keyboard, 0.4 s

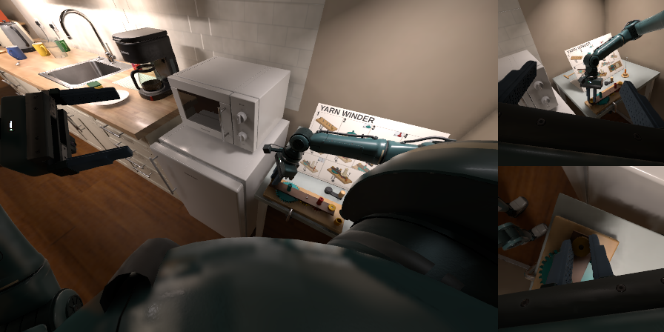R 102 530 396, -29 96 -1, -6 0 100, 22. L -223 159 238, 89 7 44, 39 38 -84, 110. Base. Head -28 49. Camera 1419, 0 75 66, 100 0 0

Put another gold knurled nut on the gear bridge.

R> f5 x22
